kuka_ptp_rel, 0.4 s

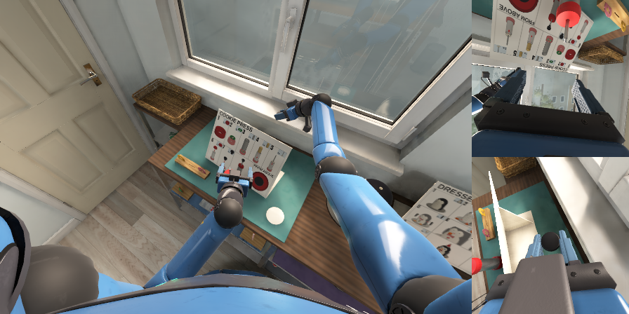R joints 5 52 41 37 -66 -58, 814 -155 305, 49 51 -71, 72 -69 0, 34. L joints -42 -10 130 -38 -69 33, 474 31 336, 88 -3 -47, 7 100 7, 90. Torso joints 815. Base. Camera 104 5 931, 58 4 -81, 7 -100 0

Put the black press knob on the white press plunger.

R: PTP_REL {A1 -3.05, A2 -6.31, A3 16.40, A4 3.48, A5 -16.16, A6 -4.48}
R: GRIP(0.0)
L: PTP_REL {A1 3.69, A2 -4.76, A3 -8.26, A4 -5.07, A5 16.01, A6 -40.56}
